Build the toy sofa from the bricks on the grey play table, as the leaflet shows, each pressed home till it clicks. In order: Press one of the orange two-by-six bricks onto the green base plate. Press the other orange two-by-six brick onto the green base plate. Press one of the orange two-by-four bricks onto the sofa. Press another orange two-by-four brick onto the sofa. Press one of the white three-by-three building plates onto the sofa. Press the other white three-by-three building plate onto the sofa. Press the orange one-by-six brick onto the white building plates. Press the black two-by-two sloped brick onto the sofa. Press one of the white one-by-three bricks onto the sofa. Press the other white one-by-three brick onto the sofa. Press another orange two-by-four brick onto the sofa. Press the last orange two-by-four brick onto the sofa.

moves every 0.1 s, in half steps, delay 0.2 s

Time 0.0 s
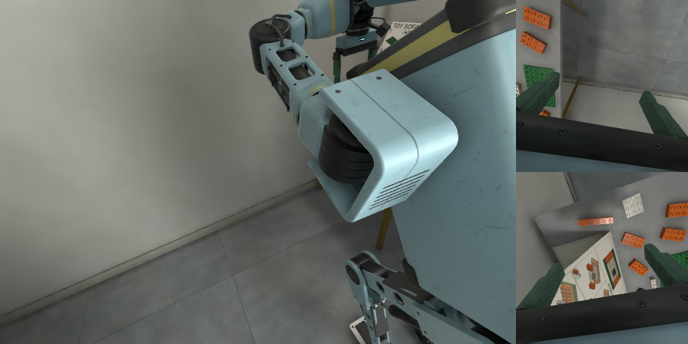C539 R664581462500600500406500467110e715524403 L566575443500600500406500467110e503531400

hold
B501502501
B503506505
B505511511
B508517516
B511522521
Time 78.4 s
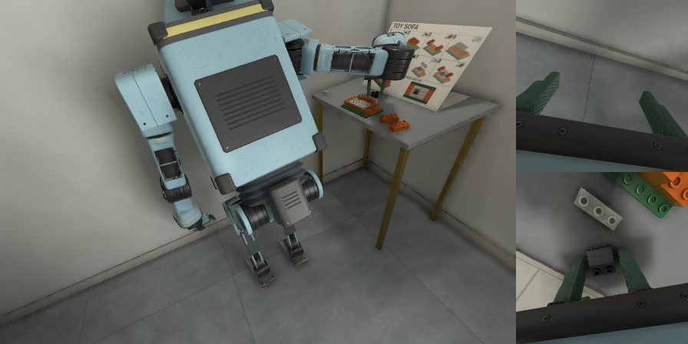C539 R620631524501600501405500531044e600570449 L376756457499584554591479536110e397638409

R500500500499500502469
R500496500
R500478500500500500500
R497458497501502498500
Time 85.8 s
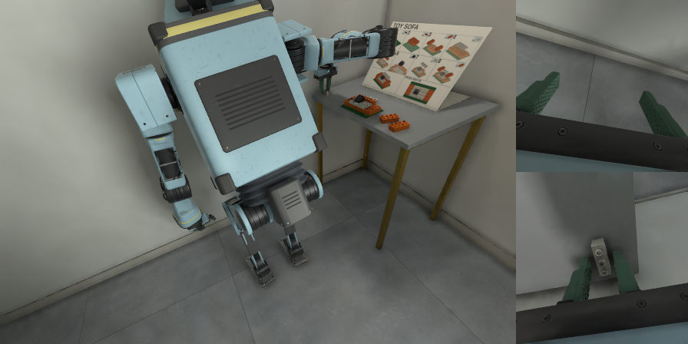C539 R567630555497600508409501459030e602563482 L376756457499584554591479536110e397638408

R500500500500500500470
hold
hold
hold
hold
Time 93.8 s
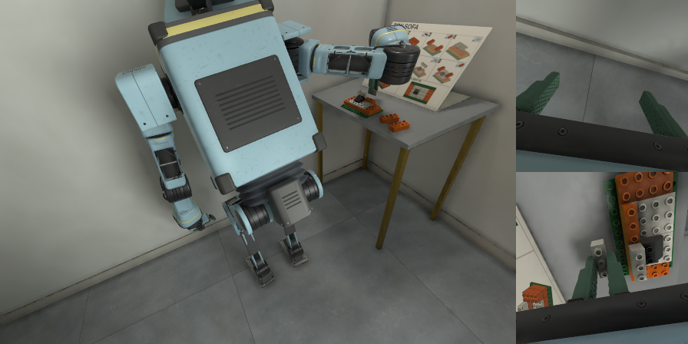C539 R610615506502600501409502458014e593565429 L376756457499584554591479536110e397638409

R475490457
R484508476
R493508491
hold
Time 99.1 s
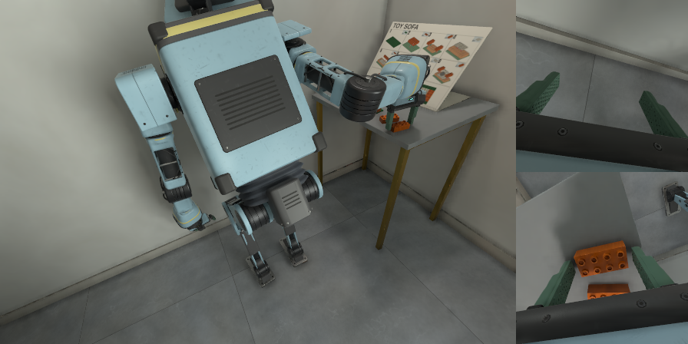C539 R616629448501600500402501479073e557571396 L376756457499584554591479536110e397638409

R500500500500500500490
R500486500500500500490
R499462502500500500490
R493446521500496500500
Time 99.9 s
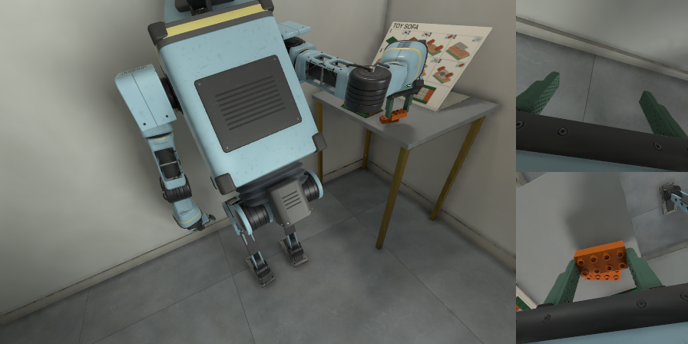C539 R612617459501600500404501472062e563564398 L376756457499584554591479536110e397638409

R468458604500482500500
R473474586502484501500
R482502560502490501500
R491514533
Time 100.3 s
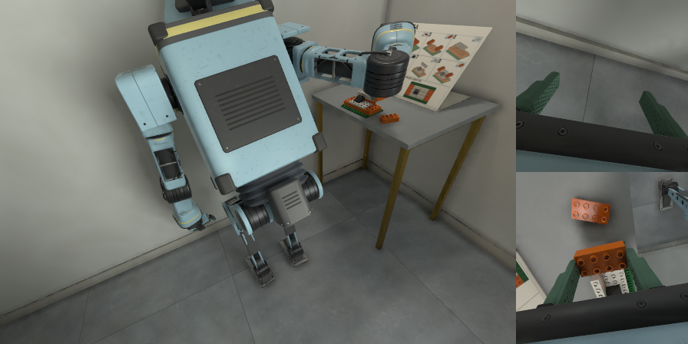C539 R604609481501600500409501459062e577561408 L376756457499584554591479536110e397638408

R497510512500498500500
hold
hold
R500500500
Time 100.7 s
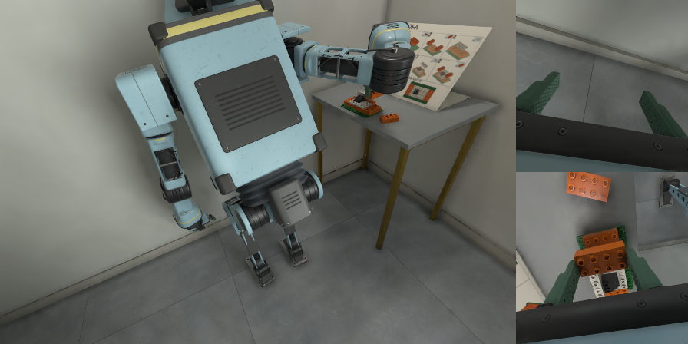C539 R603611485501600500410501457062e580562410 L376756457499584554591479536110e397638408

hold
R500508500
R501520498
R502530496503500499500
R501534498
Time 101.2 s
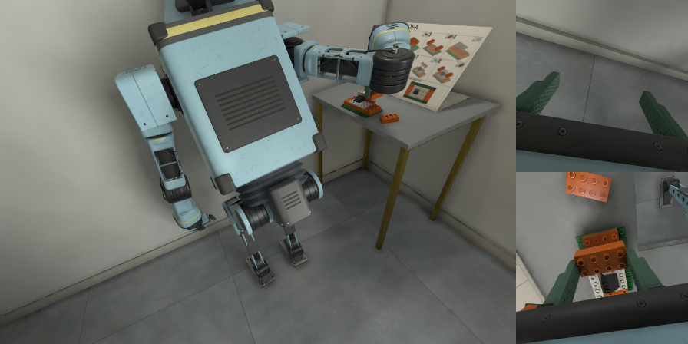C539 R603612485500600500410501457062e580562410 L376756457499584554591479536110e397638408

R500534500
R499532502
R500528504
R498522504
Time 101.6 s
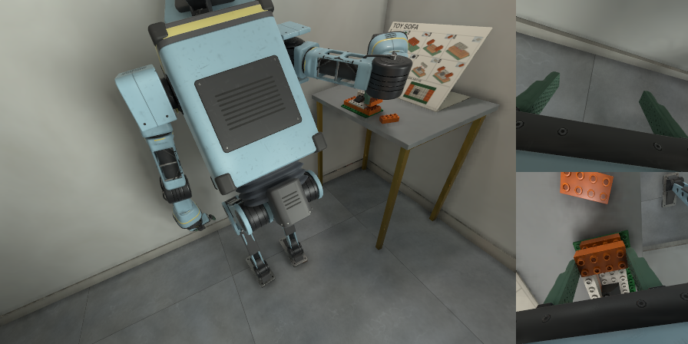C539 R603620485501600502410502457062e578566410 L376756457499584554591479536110e397638408

R498514504
hold
hold
R500508500
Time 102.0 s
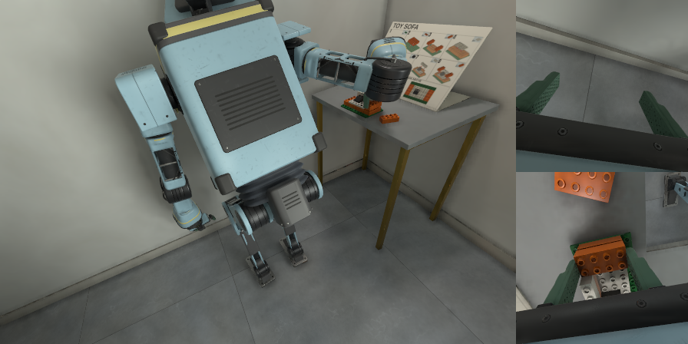C539 R603623485501600501410502457062e579568410 L376756457499584554591479536110e397638408

R500514500
R500520500
R499524502
hold
hold
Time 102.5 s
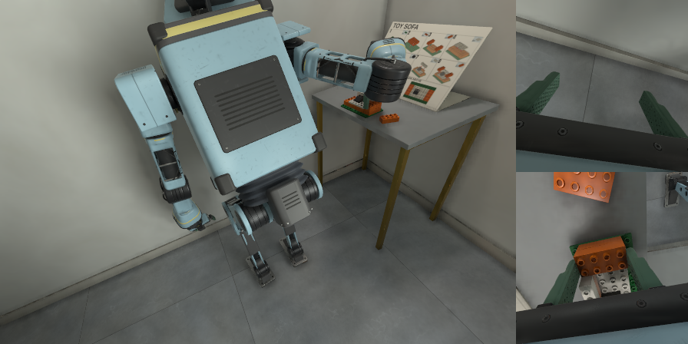C539 R603623485501600502410502457062e579568410 L376756457499584554591479536110e397638408

R500524500499500502500
R500526500
hold
R499526502
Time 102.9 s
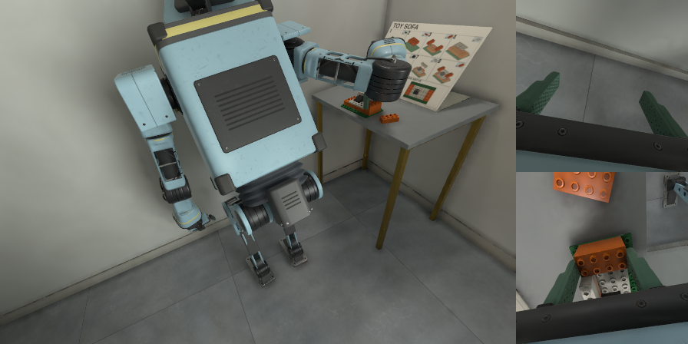C539 R603624485501600501410501457062e579568411 L376757457499584554591479536110e397638408

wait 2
R500514500
R500504500
R500502500
R500500500500500500510
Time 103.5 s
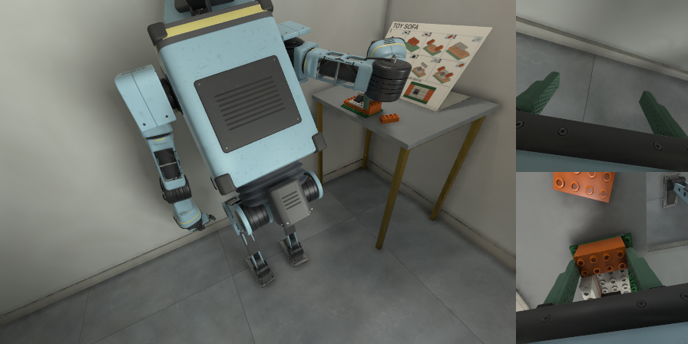C539 R603624485501600501410501457062e579568411 L376756457499584554591479536110e397638408

hold
hold
hold
R500496500
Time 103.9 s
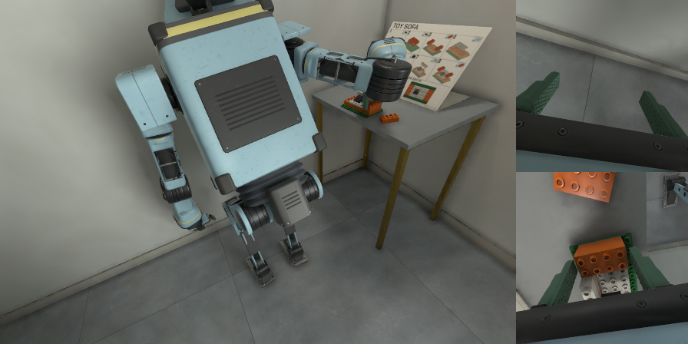C539 R603624485501600501410501457072e579568411 L376756457499584554591479536110e397638408

R500474500
R503452493500504500500e498484495
R515456463500522500500
R529476430500542500506
R535502415499550502500
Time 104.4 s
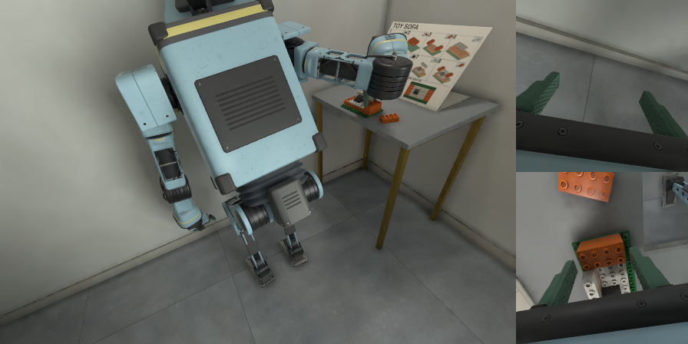C539 R604617484501600501408501460072e577565408 L376756457499584554591479536110e397638408

R536524420499548502500
R527540442500536500500
R514542467500520500500
R505528487
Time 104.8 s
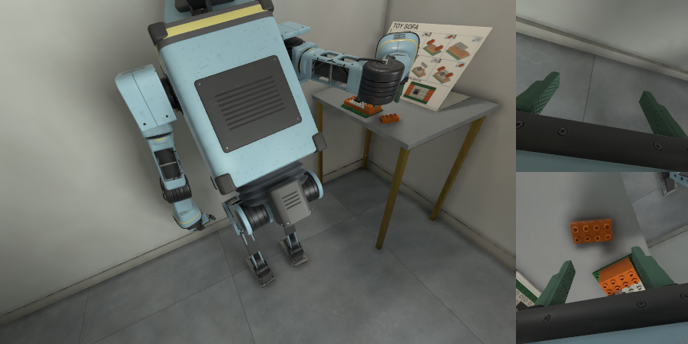C539 R612618467500600501400500494078e568566401 L376756457499584554591479536110e397638408

R502510496498502499500
hold
hold
R502512501
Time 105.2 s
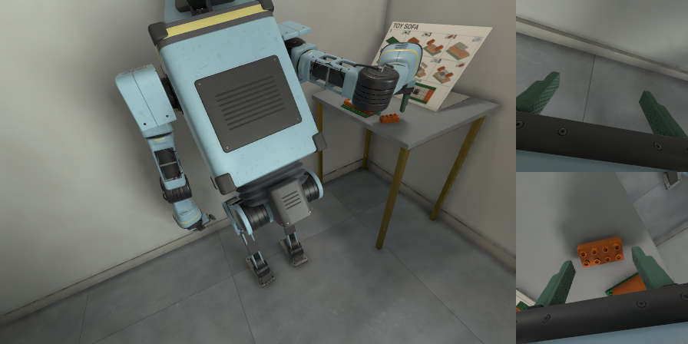C539 R613623464501600501400501500078e567568401 L376756457499584554591479536110e397638408

R502526501
R501530503
R499526502
R500516500
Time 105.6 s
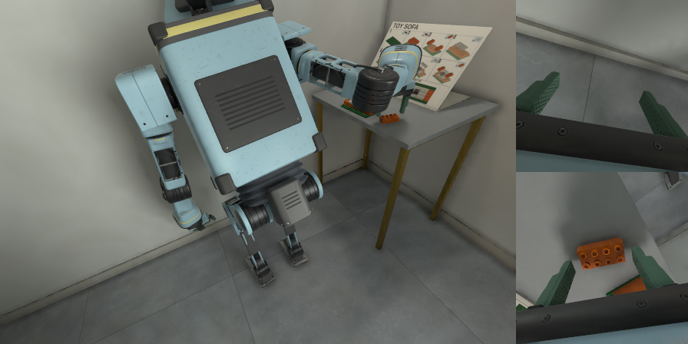C539 R613627464501600501400501500078e567570401 L376756457499584554591479536110e397638408

hold
hold
hold
R500500500502500501460
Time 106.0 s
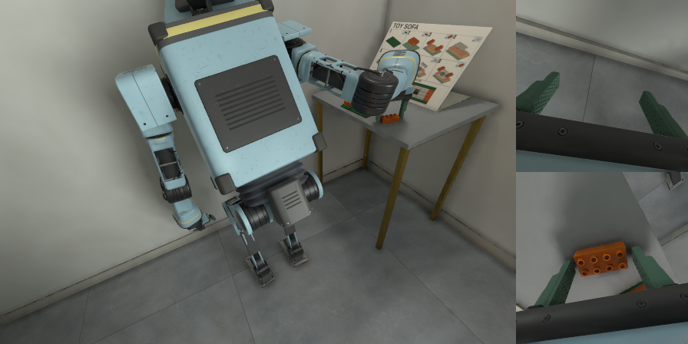C539 R613630464501600501400501500078e567571401 L376756457499584554591479536110e397638408

R500500500502500501460
R500500500500500500460
R500500500500500500460
R500500500500500500490
R500500500500500500490
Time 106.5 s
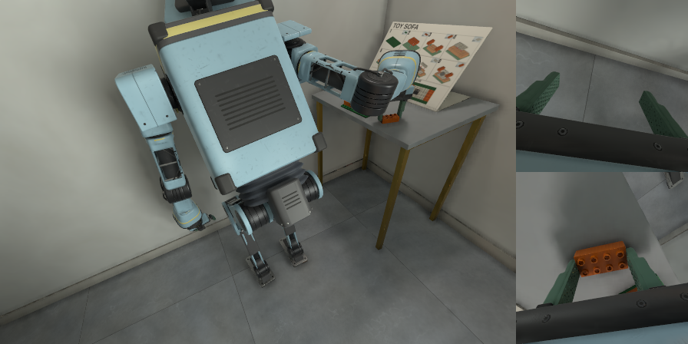C539 R613630464501600501400501500062e566571401 L376756457499584554591479536110e397638408

R500486500500500500490
R500464500e503488499
R496438509500498500500e508476501
R489418526500494500500
R477418551498486499500
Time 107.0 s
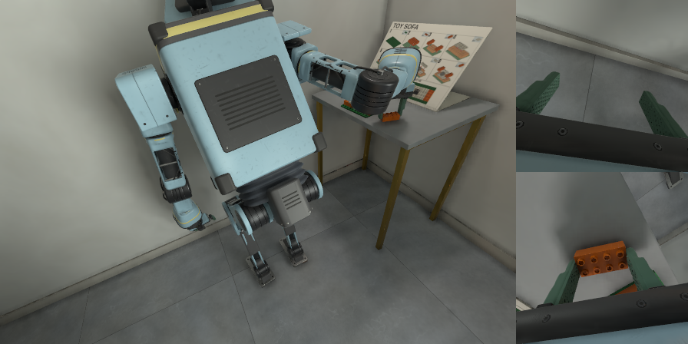C539 R613624464500600502400500500062e567568401 L376756457499584554591479536110e397638408

R464434580498478499500
R456450601500474500500
R453460608500472500500
R450466609500472500500
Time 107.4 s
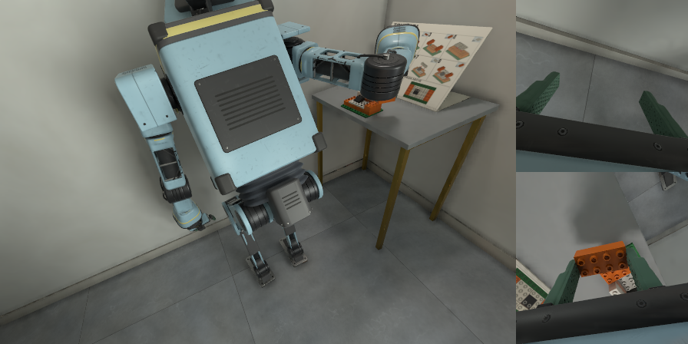C539 R607609478501600501401501487062e577560408 L376756457499584554591479536110e397638408

R449468613502472501500
R452486605502474501500
R459510593500476500500
R470532568500482500500
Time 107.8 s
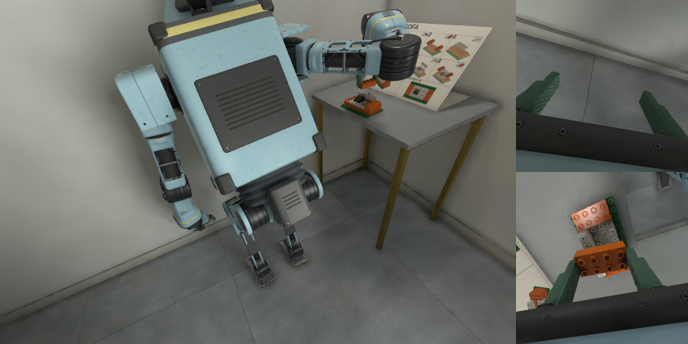C539 R595602502500600501406501467062e592556427 L376756457499584554591479536110e397638408

R483546536e516528535
R495540511503498499500e502536510
R499520502
hold
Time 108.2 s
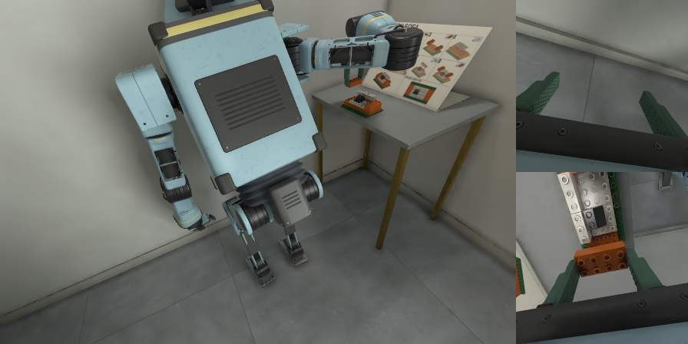C539 R589608513500600500410500457062e597558436 L376756457499584554591479536110e397638408

hold
hold
R499512502
R500526506499500502500
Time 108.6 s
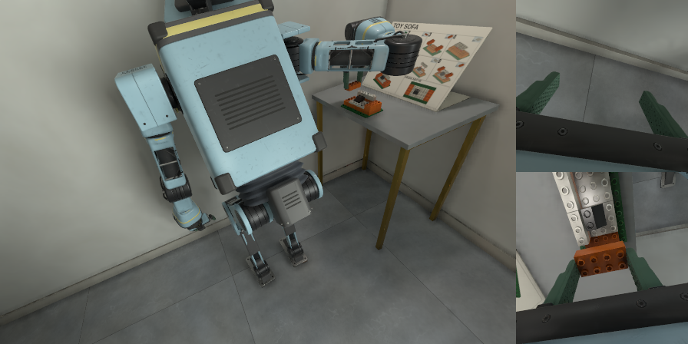C539 R589611514501600501410501457062e597561436 L376756457499584554591479536110e397638409

R500532506
R499534502
R500534500
R501532498
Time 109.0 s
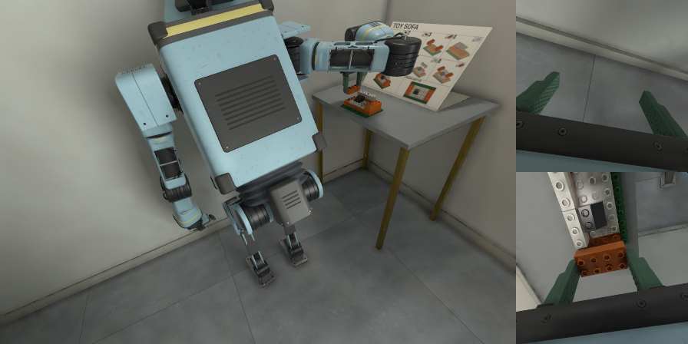C539 R589617515500600501410500457062e597563437 L376756457499584554591479536110e397638409

R502526496
R502518496
R501510498
hold
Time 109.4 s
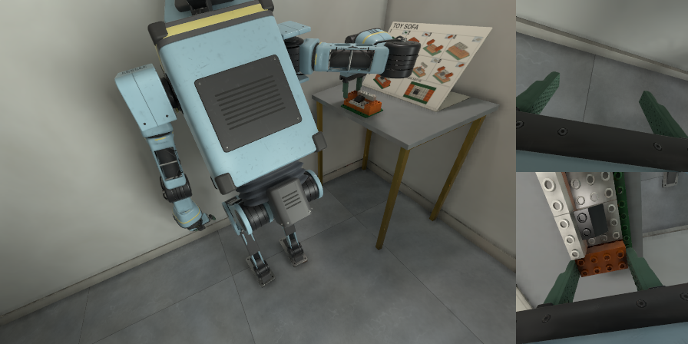C539 R589623514500600501410500457062e597564436 L376756457499584554591479536110e397638409

hold
R498500499
hold
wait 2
R501500498
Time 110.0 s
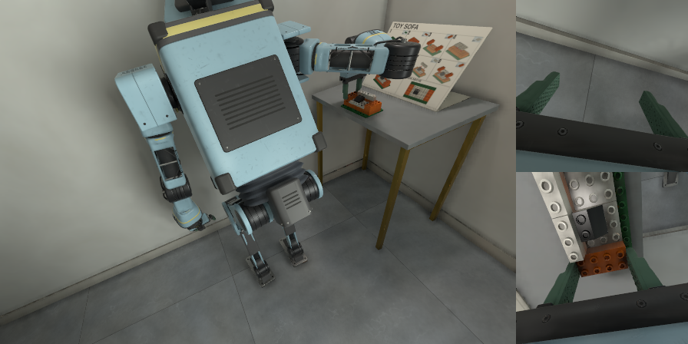C539 R589623514500600501410500457062e596564436 L376756457499584554591479536110e397638409

hold
hold
R500502500
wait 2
R500506500
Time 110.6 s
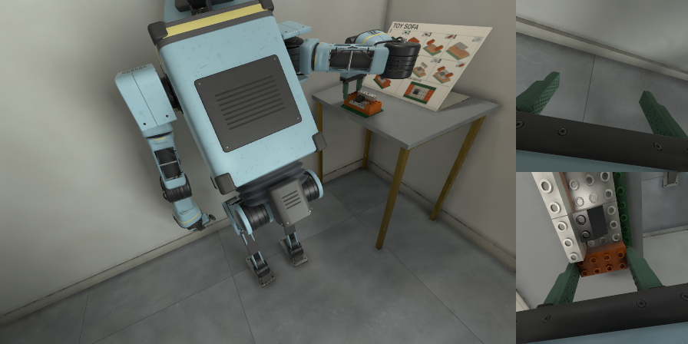C539 R589623514500600501410500457062e596564436 L376756457499584554591479536110e397638409

R500514500
R500520500
R500526500
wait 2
R500524500
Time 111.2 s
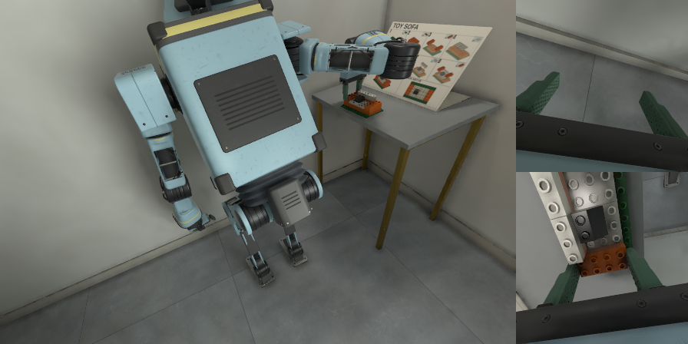C539 R589624514500600501410501457062e596565436 L376756457499584554591479536110e397638409

R500526500
hold
R500526500
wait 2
R500514500
R500504500
R500502500
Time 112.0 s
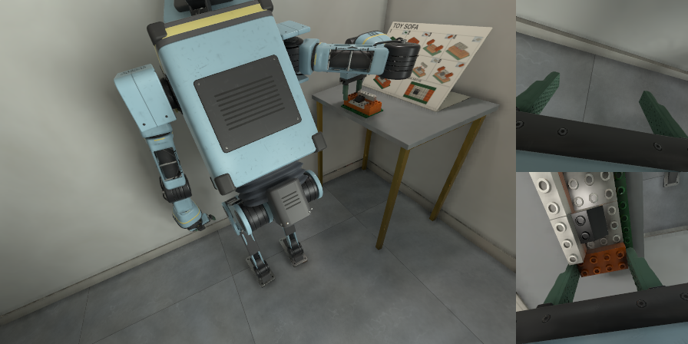C539 R589624514500600501410500457062e596565436 L376756457499584554591479536110e397638409

R500500500500500500510
hold
hold
hold
